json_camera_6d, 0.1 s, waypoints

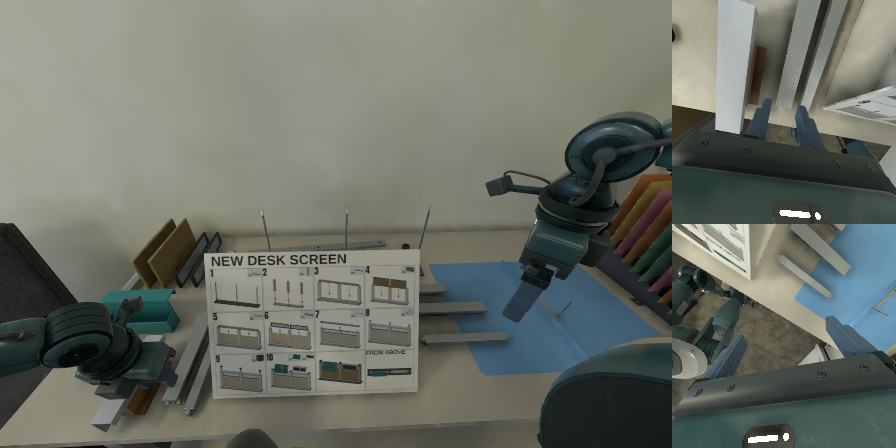R 281 93 365, 0 82 57, 67 -42 61, 110. L -331 292 454, -1 73 68, 100 -3 4, 35. Base. Head -17 35. Camera 581, 0 -82 -57
{"right": {"position": [0.281, 0.093, 0.365], "rotation": [-0.741, -0.379, 0.554, 0.672, -0.422, 0.609], "gripper": 0.110}, "left": {"position": [-0.331, 0.292, 0.454], "rotation": [-0.045, -0.684, 0.728, 0.999, -0.027, 0.037], "gripper": 0.035}, "base": [0.000, 0.000, 0.000], "head": [-0.299, 0.612]}

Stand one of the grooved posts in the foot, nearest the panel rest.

{"right": {"position": [0.282, 0.093, 0.365], "rotation": [-0.742, -0.379, 0.554, 0.671, -0.422, 0.609], "gripper": 0.110}, "left": {"position": [-0.331, 0.306, 0.469], "rotation": [-0.062, -0.680, 0.730, 0.998, -0.035, 0.053], "gripper": 0.035}, "base": [0.000, 0.000, 0.000], "head": [-0.299, 0.612]}
